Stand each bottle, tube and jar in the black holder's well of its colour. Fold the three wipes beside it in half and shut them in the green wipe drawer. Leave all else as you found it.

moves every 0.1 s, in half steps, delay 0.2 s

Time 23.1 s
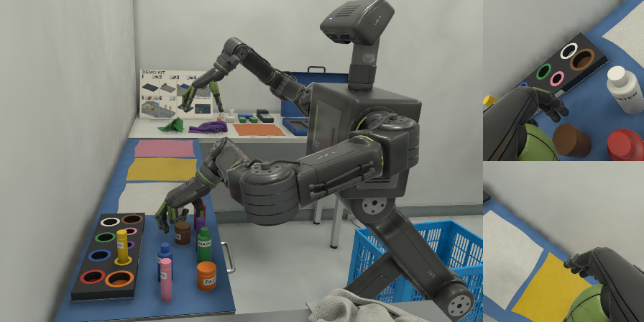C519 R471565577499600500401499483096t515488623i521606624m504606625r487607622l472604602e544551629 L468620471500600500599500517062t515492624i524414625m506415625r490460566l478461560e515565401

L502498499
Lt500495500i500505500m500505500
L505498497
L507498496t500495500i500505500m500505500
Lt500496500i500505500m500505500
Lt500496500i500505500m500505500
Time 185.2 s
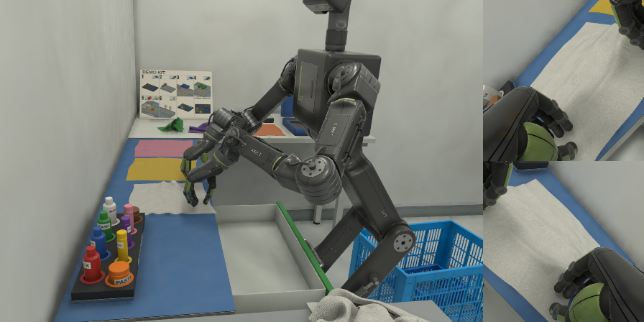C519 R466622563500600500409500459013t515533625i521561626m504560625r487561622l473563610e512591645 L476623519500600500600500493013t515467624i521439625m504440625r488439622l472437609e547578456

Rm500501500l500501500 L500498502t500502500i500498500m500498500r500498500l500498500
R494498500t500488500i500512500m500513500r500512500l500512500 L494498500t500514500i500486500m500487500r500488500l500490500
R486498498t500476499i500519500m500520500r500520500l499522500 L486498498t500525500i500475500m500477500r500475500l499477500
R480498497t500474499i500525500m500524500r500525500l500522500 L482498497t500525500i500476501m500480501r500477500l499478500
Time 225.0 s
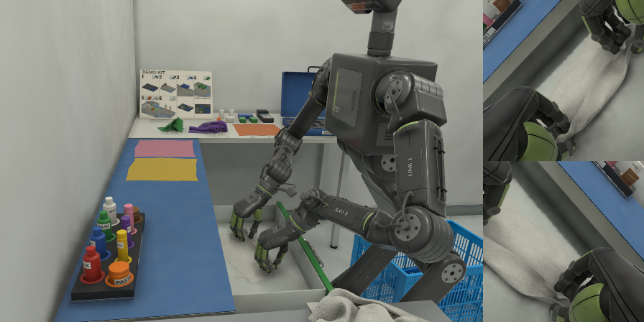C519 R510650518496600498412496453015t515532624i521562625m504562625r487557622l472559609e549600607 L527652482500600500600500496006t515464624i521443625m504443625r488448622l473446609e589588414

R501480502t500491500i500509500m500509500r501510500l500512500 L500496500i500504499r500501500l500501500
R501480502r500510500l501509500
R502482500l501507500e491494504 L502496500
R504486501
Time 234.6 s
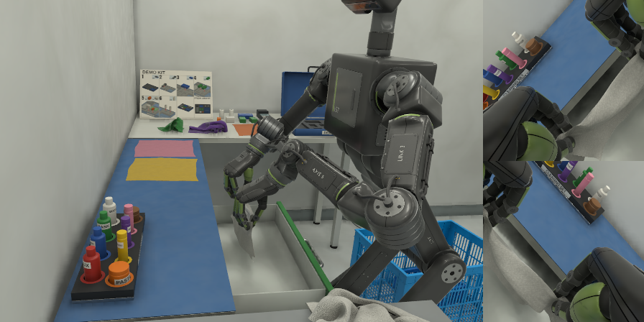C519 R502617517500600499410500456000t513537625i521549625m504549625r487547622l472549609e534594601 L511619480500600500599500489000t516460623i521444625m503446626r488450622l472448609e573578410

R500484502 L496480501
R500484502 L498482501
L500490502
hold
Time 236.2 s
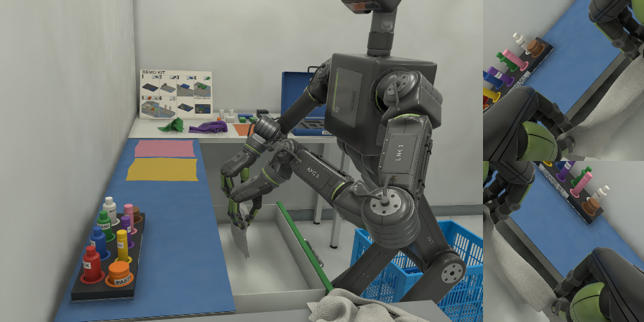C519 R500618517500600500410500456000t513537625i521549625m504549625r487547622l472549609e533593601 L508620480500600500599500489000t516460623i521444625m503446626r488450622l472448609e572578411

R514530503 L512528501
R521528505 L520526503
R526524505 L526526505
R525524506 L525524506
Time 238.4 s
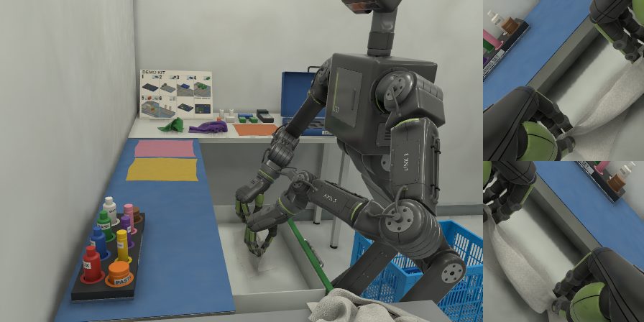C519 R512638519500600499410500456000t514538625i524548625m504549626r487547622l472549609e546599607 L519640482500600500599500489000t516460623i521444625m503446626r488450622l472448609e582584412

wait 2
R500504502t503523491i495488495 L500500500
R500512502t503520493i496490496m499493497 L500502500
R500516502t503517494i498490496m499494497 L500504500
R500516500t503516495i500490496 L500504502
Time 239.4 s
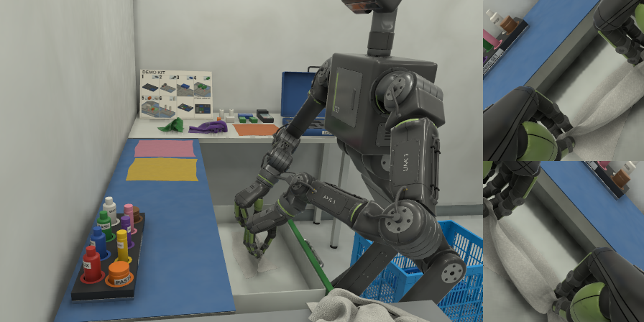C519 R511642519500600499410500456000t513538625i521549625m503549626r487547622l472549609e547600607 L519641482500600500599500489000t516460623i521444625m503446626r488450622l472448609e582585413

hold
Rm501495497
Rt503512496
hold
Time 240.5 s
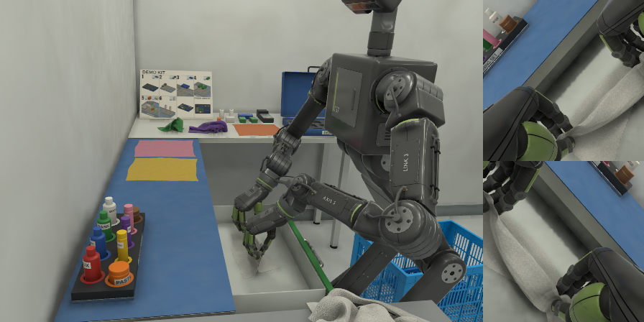C519 R511645519500600499410500456008t515535624i521557625m504559626r487558622l471560610e547600607 L519642482500600500599500489000t516460623i521444625m503446626r488450622l472448609e582585413

Rt500499500
hold
hold
hold
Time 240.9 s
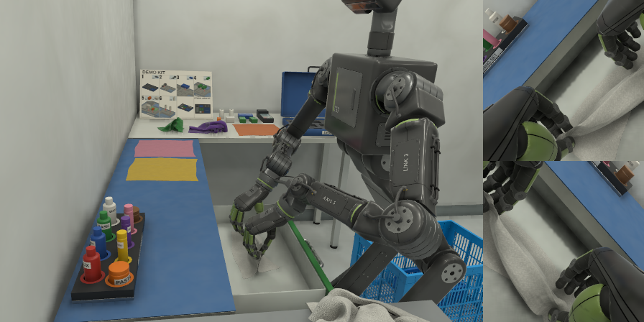C519 R511645519500600499410500456027t515526624i521567626m504567626r487568622l472570609e547600607 L519642482500600500599500489000t516460623i521444625m503446626r488450622l472448609e582585413

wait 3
R502502500t500505500i500494500m500494500r500494500l500495500
R502506500
R502508500t500505500i500493500m500494500r500494500l500495500
R500506500t500504500i500493500m500494500r500494500l501495500
Rt500504500i500493500m500494500r500494500l501495500
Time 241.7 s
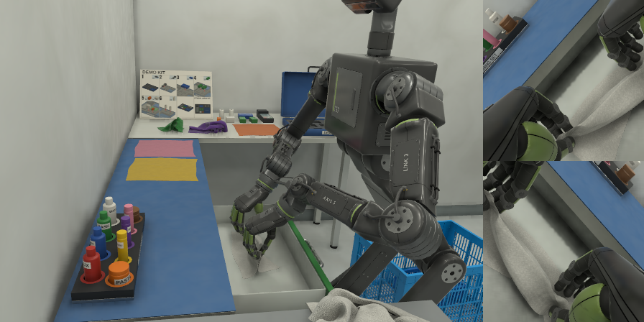C519 R511646519500600500410500456017t515530624i521562626m504562626r487563622l472566609e548600607 L519642482500600500599500489000t516460623i521444625m503446626r488450622l472448609e582585413

R502500500t500504500i500493499m500494499r500494499l500495500
Rt500504500i500493499m500494499r500494499l500495500
Rt500505500i500494499m500495500r500494500l500495500
Rt500505500i500495499m500495500r500495500l500495500
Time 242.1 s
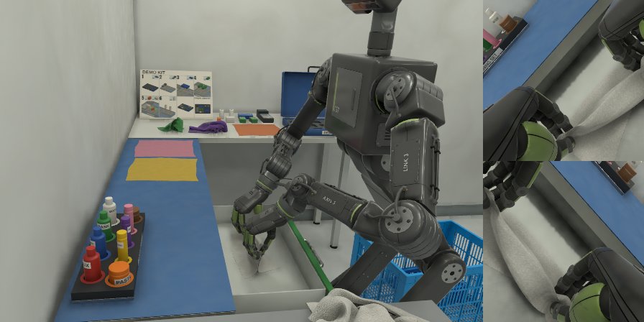C519 R511647519500600499410500456005t515535624i521554626m504555625r487556622l472560609e548600606 L519642482500600500599500489000t516460623i521444625m503446626r488450622l472448609e582585413

Rt500505500i500495499m500495500r500495500l500495500
Rt500507500m500495500r500496500l500495500
R506498501l500495500 L506502501
R510496502t501510497m501497498 L512506503
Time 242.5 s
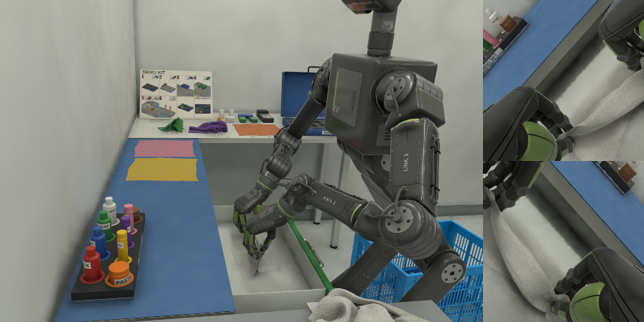C519 R511647519500600499410500456000t515536626i522550626m504550626r487549622l472553609e548600606 L519642482500600500599500489000t516460623i521444625m503446626r488450622l472448609e582585413

R516496504t501515495i498492497m501495497 L516508504
R517498504t501517495 L517510504
R517498504t501516495 L518510503
R516496504 L516510502
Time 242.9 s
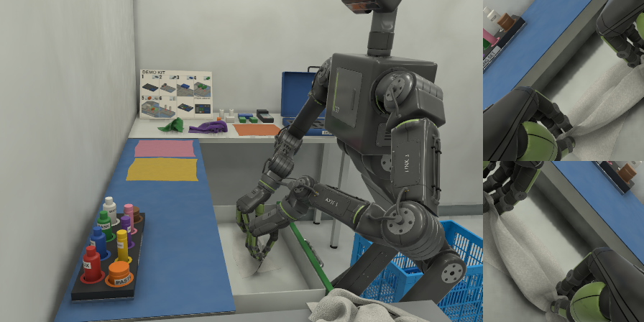C519 R513647519500600499410500456000t515537626i521550626m504549626r487547622l472549609e549600607 L521643482500600500599500489000t516460623i521444625m503446626r488450622l472448609e584585413

R517498504e501500502 L516510502
R517500504t502515495e501500502 L516510502
R516500504 L517510504
R516502502 L517510504
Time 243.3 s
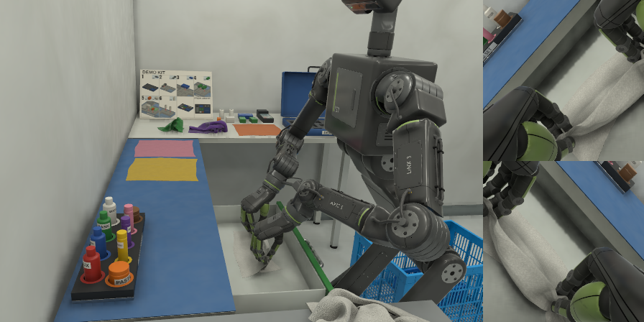C519 R517647520500600500410500456000t514537626i521550626m504550626r487547622l472549609e550601608 L524646483500600500599500489000t516460623i521444625m503446626r488450622l472448609e586586413

R516502502 L516508504
R514502502 L514508502
R510502502 L510506502e500498498
L506502501
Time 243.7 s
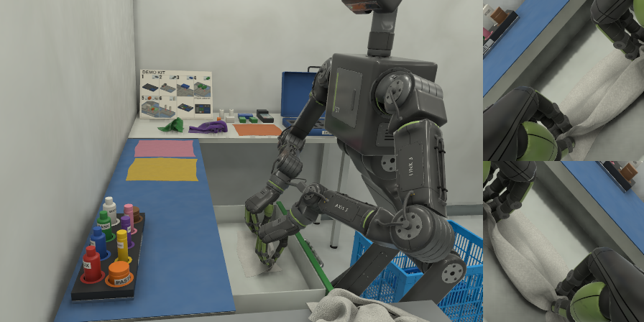C519 R520647521500600499410500456000t514537626i521550626m504549626r487547622l472549609e552601609 L528648483500600500599500489000t516460623i521444625m503446626r488450622l472448609e588587413

hold
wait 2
Rt501512496i500495498m500498498r500502500l500502500 Lt500496499i500502499m501501499r499498500l500498500
Rt501501498i501506501m500508500r500507500l499509501 Lt500505500i500495500m500494500r499492500l498491501
Rt501490499i500515500m500516500r499518500l499520501 Lt500514501i500488500m500489500r500482500l499486500
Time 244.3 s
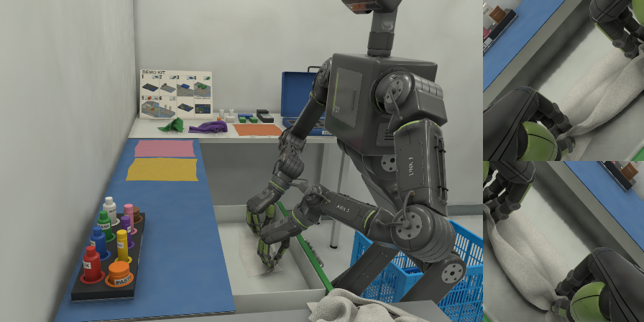C519 R521647521500600499410500456000t514537626i521550626m504549626r487547622l472549609e553601609 L529649483500600500599500489000t516460623i521444625m503446626r488450622l472448609e589587413

Rt501487499i500519500m500520501r500519500l500521500 Lt500516501i500487500m500488500r501485500l500486500
Rt500487500i500516499m500513500r501513500l501513499 Lm500490500r501491500
Rt500494500i500509499m500506499r501508500l501505499 Lr500494500l501492499
Ri500503500
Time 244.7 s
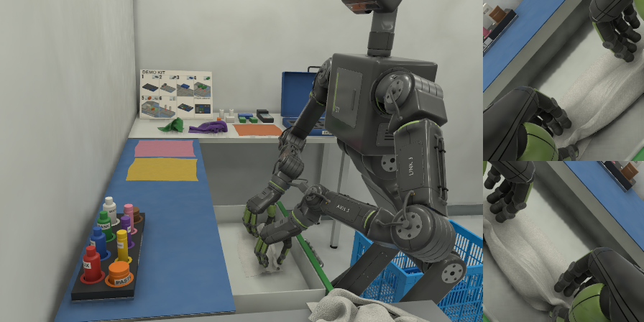C519 R521647521500600499410500456023t515527625i521565626m504567626r487565622l471570610e553601609 L529649483500600500599500489025t515473624i521433625m504434625r488434622l471434610e589587413

Rr500502500
hold
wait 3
R500494500 L500494500
R500484502 L500484500
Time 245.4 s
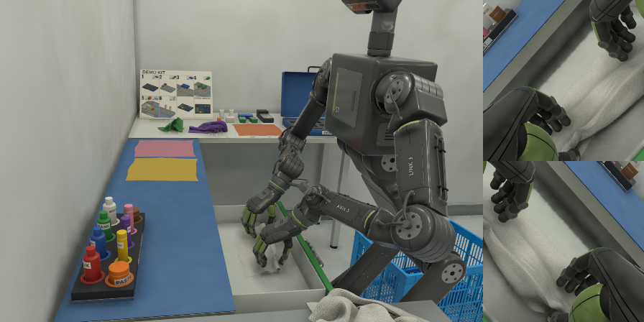C519 R521647521500600499410500456031t515524625i521570626m504570625r487571622l472572609e553601609 L529649483500600500599500489031t515476624i521430625m504430625r488429622l472428609e589587413

R500476502 L500476500
R501474502 L500474500
R497474503 L496474499
R491474504502502500500 L491476496500498500500
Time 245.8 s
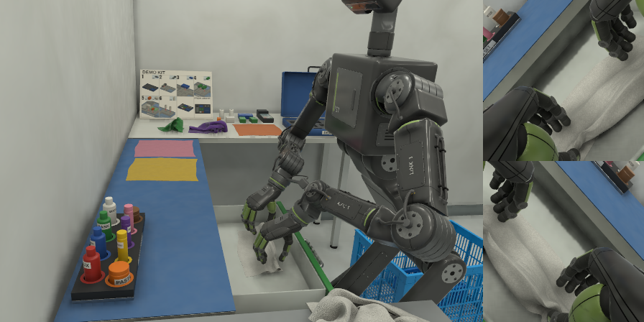C519 R520644521500600499410500456031t515524625i521570626m504570625r487571622l472572609e552601609 L529645483500600500599500489031t515476624i521430625m504430625r488429622l472428609e588586412

R483480504502504500500 L483482494500496500500
R476488504500506500500 L479488493500494500500
R474492506498506500500 L478494490500494500500
R476494506500506500500 L476494490500494500500
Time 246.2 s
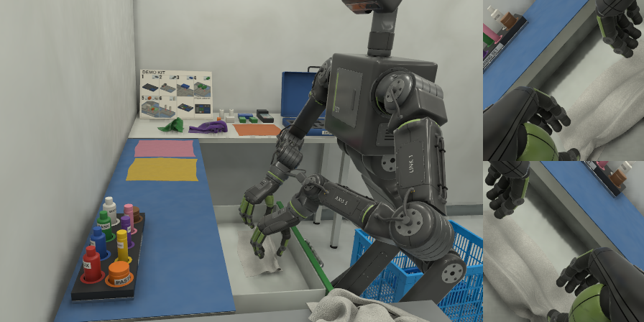C519 R518640522500600500409500458031t515524625i521570626m504570625r487571622l472572609e550601608 L526641482500600500600500491031t515476624i521430625m504430625r488429622l472428609e587585412

R478496505500506500500 L477494492500494500500
R481496503500504500500e486494498 L483496494
R487496503500502500500 L489498495500498500500
hold
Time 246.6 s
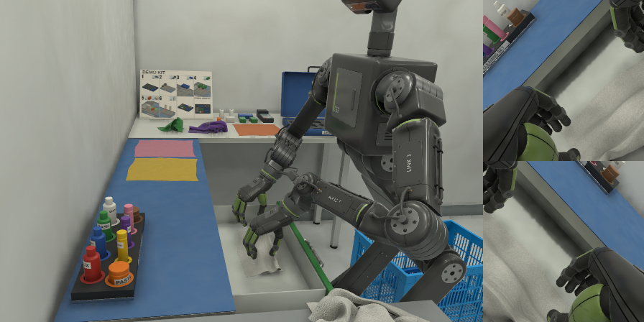C519 R513639522500600500407500462031t515524625i521570626m504570625r487571622l472572609e549600608 L521640480500600500600500496031t515476624i521430625m504430625r488429622l472428609e585585412

hold
hold
hold
hold
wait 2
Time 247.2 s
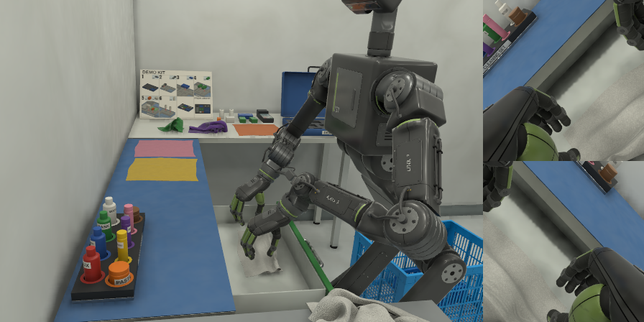C519 R511639523500600500407500463031t515524625i521570626m504570625r487571622l472572609e547599608 L520640479500600500600500496031t515476624i521430625m504430625r488429622l472428609e584584412

R499504506500504500500t500502500i500499500r500497500l500498500 L498504501498496500500t500499500r500504500l500503500
R497512512500506500500t500506499i500496499m500499500 L491510502498494500500t500494499i500502500m500502500
R497516514500508500500t500502500i500497500m500497500 L487512503500494500500t500497500i500503500m500503500r500503500
R497516514500508500500t500505499i500497500m500499500 L485512502500494500500t500494499
R497516512500508500500t500499500i500501500 L485514500500492500500t499500500
R498516510500508502500i500501500m500499500 L487514501500492502500t500495499i500502499m500502499
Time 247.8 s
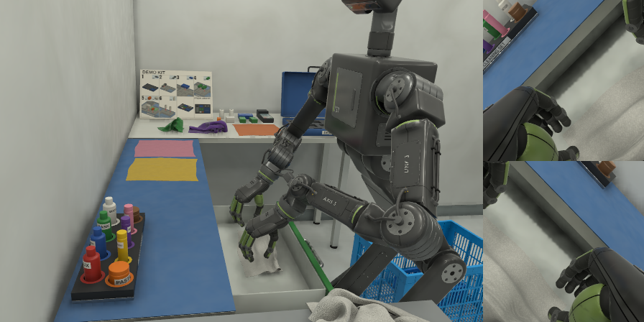C519 R511641524501600500406500466026t515527624i521567625m504569625r488568622l472570609e548599609 L518642480501600500600499499026t516473624i521432625m504432625r488433622l472430609e583586414

R498518508i500501500 L490516499500494502500t500502501i500500501m500501500
R501518504 L494518500i500500501e495502505
R501518502i500499500 L498520501
R501518502 L500520500
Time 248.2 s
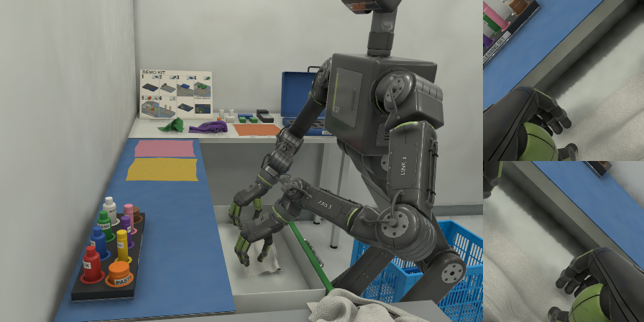C519 R510645526500600500404500471026t515527624i521568625m504567625r488568622l472570609e551600609 L515646479500600499600500505021t515470624i521434625m504434625r488433622l472430609e582589416

R502518500 L502518500
R502514500 L502514500
R502508500
hold
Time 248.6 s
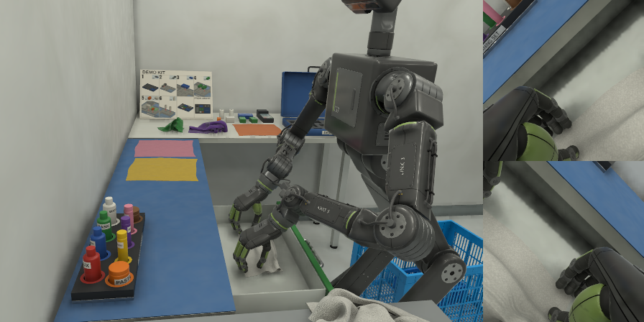C519 R510649526500600500404500471025t515527624i521567625m504567625r488568622l472570609e552600610 L515651479500600500600500505024t515473625i521434626m504434625r488433622l472430609e582589417

L500500500
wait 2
L502502500
R500504500i500501500 L500504500t499500500
hold
Rt500500501
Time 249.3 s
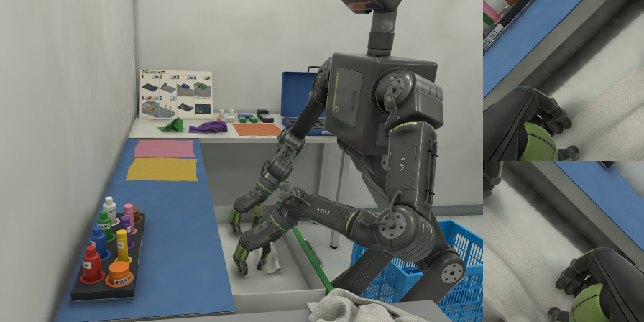C519 R510650526500600500404500471025t515527624i521567625m504567625r488568622l472570609e552601609 L515652479500600500600500505024t515473625i521434626m504434625r488433622l472430609e582589418

Lt500501499i500500499
hold
Rt500504500i500497500m500497500r500496500l501496500 Lt500496500i500504500m500504500r500504500l500504500
Rt500506500i500495500m500495500r500495500l501495500 Lt500497500m500505500r500505500l500505500
Rr500495500l500495500 Li500504500m500505500r500505500l500505500
Rt501506500i500495500m500495500r500495500l500495500 Lt500497500i500505500m500505500r500505500l500505500
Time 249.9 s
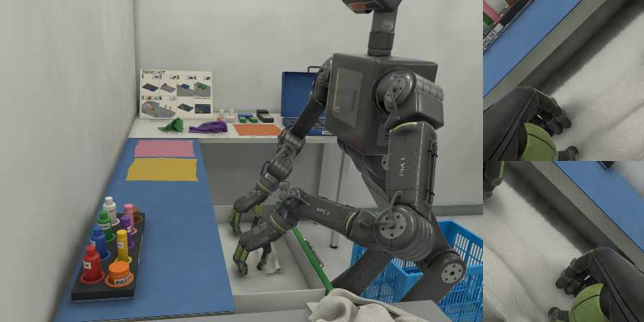C519 R510650526500600500404500471024t514527625i521567625m504566625r488567622l472569609e552601609 L515652479500600500600500505023t515473624i521435625m504435625r488434622l472431609e582590418

Rt501506500i500495500m500495500r500495500l500495500 Li500505500m500505500r500505500l500505500
Rt501505500i500495500m500495500r500495500l500495500 Lt500497501i500505500m500505500r500505500l501504500
Rt500506500i500495500m500495500r500495500l500495500 L502504500t500496500i500506500m500506500r500505500l501505500
Rt500505500i500495500m500495500r500495500l500495500 Lt500495500i500506500m500505500r500505500l500504500
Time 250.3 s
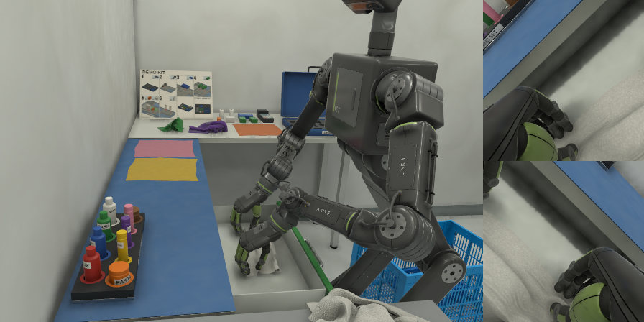C519 R510650526500600500404500471011t515534625i521560625m504560625r487560622l472562609e552601609 L515652479500600500600500505013t515469624i521441626m504442625r488441622l472438609e582590418

Rt500506500i500494500m500495500r500494500l500495500 Lt500494500i500506500m500506500r500505500l500504500
Rt500507500i500494500m500494500r500494500l500495500 Li500506499m500506500r500505500l500504500
Ri500493499m500494499r500494500l500494500 Lt500495500i500506499m500506500r500505500l500504500
Rt500502499i500492498m500493499r500495500l500494500 Lt500493500r500505500l500504500
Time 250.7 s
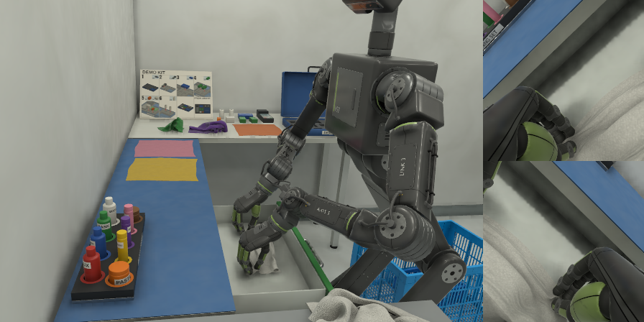C519 R510650526500600499404500471000t515539625i521555626m504555626r487554622l472556609e552601609 L515652480500600500600500505002t515465624i521447626m504448626r487447622l472444609e582590418

Rt501511497i499492497m501494498 Lt501494498m501503498l500505500
Rt501517495i499490496m501493497 Lt501486496i499505498m501505497
Rt502524492i498488495m501493496 Lt502481494i499508497m501507497
Lt502479493i499509496m501507497
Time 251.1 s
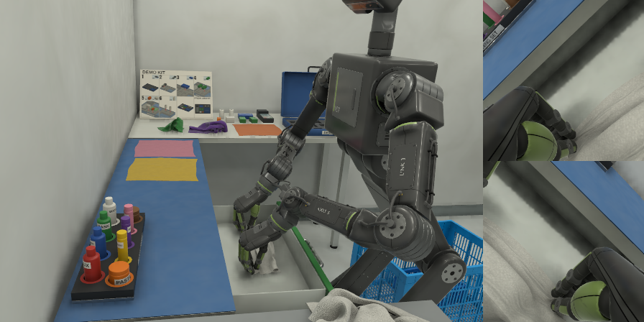C519 R510650526500600499404499471000t515538626i522552626m503551627r487547622l472549609e552601609 L515651480500600500600500505000t515465626i521452625m503450627r487453622l472449609e582590418

hold
Li498509496
Lt502483494
hold
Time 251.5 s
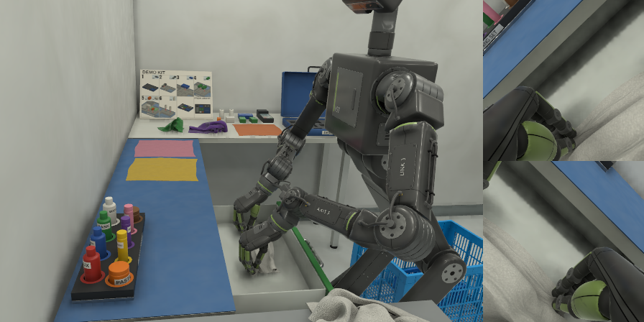C519 R510650526500600499404499471000t514540626i521553626m503551627r487547622l472548609e552601609 L515652480500600500600500505000t515461625i523452625m505452626r487453622l472451609e582590418

hold
R501504504
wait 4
L500502498
hold
hold
R501500502 L500498498
R501496502t502520494i499488496m501493497 L502494499t502486495
R500490502t502519494 L500490500i498509497m500505498
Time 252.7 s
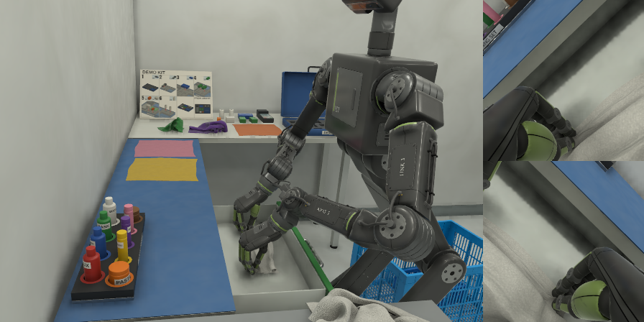C519 R510650526500600499404500471000t514540626i521553626m503552627r487547622l472548609e552601609 L515652480500600500600500505000t514460625i522451625m505452626r487453622l472451609e582590418

R500486502t502518494i499489496m501494497 L500486500t502487496
R500484502 L500484500t501488496m500504498
R500484502 L502486500i499508497
R501484502t502518495 L502486500t502488496
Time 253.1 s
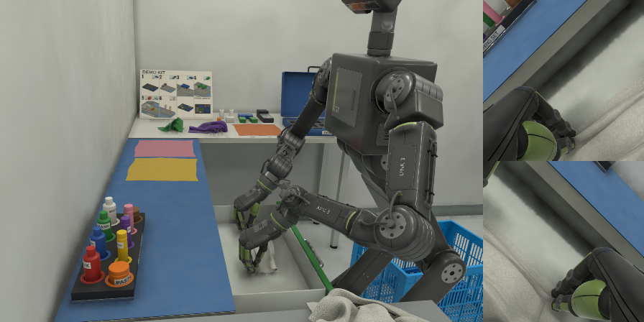C519 R510648526500600500404500471000t514540626i522552626m504551627r487547622l472548609e552601609 L515650480500600500600500505000t514461625i521451625m504452626r487453622l472451609e582589417

R502486500 L502486500t502489496i499507497
L500490500
R500496500
hold
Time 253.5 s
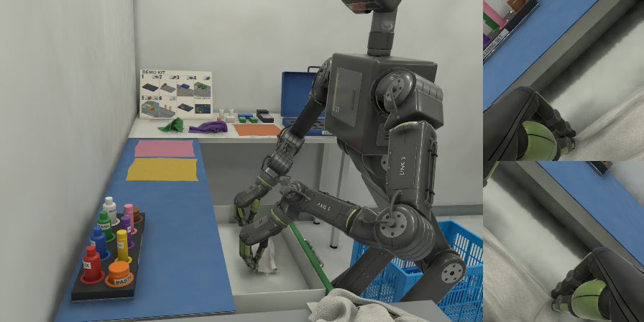C519 R510645526500600500404500471000t514539626i522551626m504551627r487547622l472548609e551600610 L515647480500600500600500505000t514461625i521451625m504452626r487453622l472451609e582589417

Rt502517495
hold
hold
R501494502 L502494500
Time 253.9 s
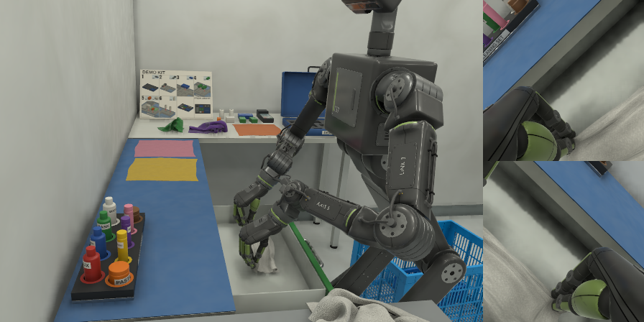C519 R510645526500600500404500471000t514539626i522551626m504551627r487547622l472548609e551600609 L515647479500600500600500505000t514461625i521452625m504452626r487453622l472451609e582588417

R500488502 L502488500
R498482501e488496499 L502482500
R496478499e486494498 L502478500
R496476499e488496497 L500476500
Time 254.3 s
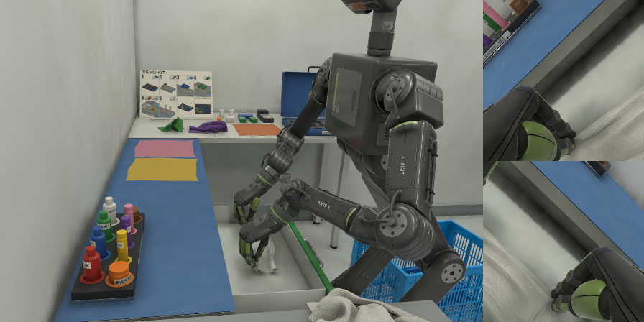C519 R510644526500600500404500471000t514539626i522551626m504551626r487547622l472548609e551600609 L515646480500600500600500505000t514461625i521452625m504452626r487453622l472451609e582588417

R498474500e490496498 L500474502
R496472499 L501472502
R496472501 L502472500
R496474499 L502474500
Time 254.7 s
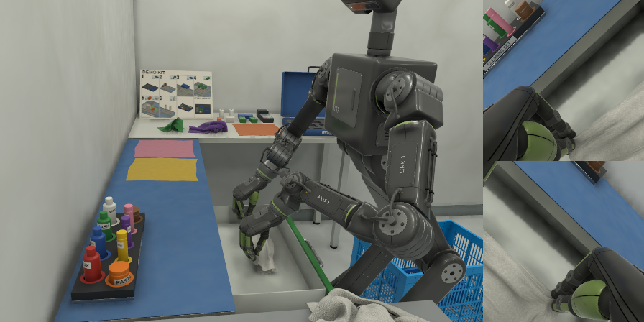C519 R509639526500600500404500471000t514539626i522551626m504551626r487547622l472548609e548599609 L515641480500600500600500505000t514461625i521452625m504452626r487453622l472451609e581587416

R496474499 L502474500
R496472499 L501472502
R498474500 L500474502
R498480500 L500482502
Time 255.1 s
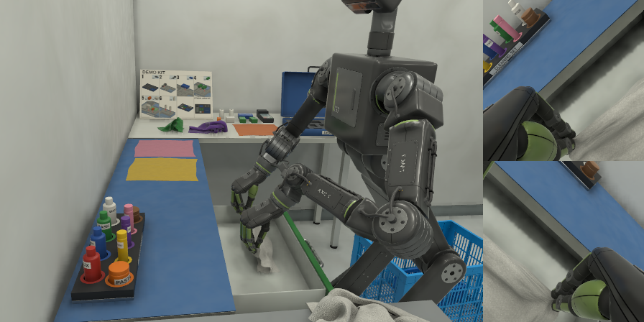C519 R507633526500600500404500471000t514539626i522551626m504551627r487547622l472548609e546598608 L515635480500600500600500505000t514461625i521452625m504452626r487453622l472451609e580586415

L502492500
hold
hold
hold
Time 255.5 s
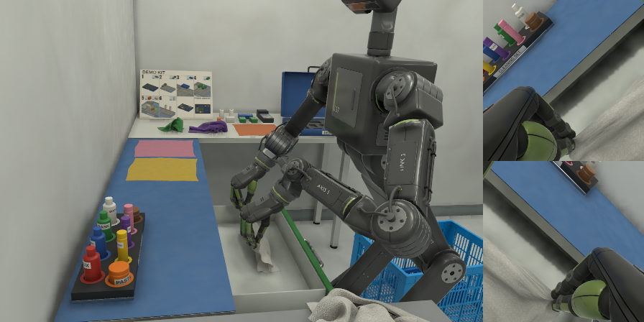C519 R507630526500600500404500471000t513539626i522550626m504551627r487547622l472548609e545598608 L515632480500600500600500505000t514461625i521452625m504452626r487453622l472451609e579586415

R498488500 L500488500
R496478499 L496476501e487490495
R492470500 L494468500
R492466500 L494466499
R492464500 L494464499
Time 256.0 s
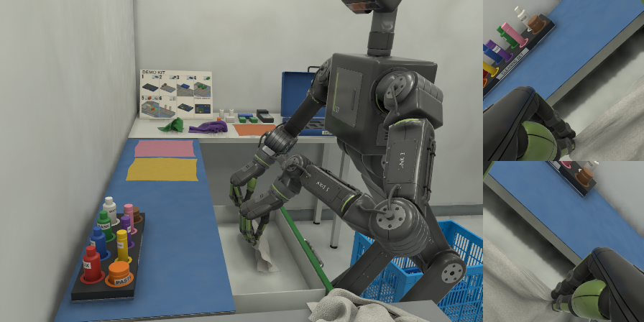C519 R506627525500600500404500471000t513540626i522550625m504551627r487547622l472548609e544598607 L514629480500600500600500505000t514461625i521452625m504452626r487453622l472451609e578585414

R490462499 L494462500
R490460499 L494458500
R490460499 L494458500
R490458499e472488487 L492458500
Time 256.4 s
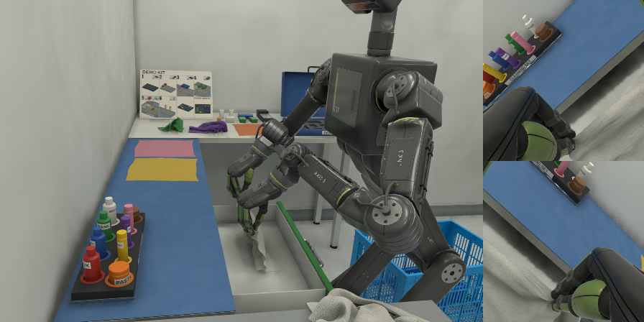C519 R504620525500600500404500471000t513540626i522550626m504551627r487547622l472548609e540597605 L512621479500600500600500505000t514461625i521452625m504452626r487453622l472451609e575583414

R490458499e472486487 L490460499
R488460499e475488485 L492460500
R488460499e477488484 L492460500
R490462499e479488484 L492462500
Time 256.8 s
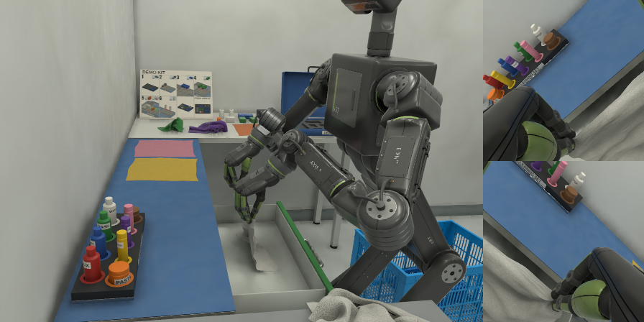C519 R501611525500600500404500471000t513540626i522550625m504551627r487547622l472548609e535594602 L510613479500600499600500505000t514461625i521452625m504452626r487453622l472451609e571581414

R490464499e479488484 L490464498
R490466499e481488487 L490466498
R490468499e481488487 L492468500
R492470500e483488487 L492470500
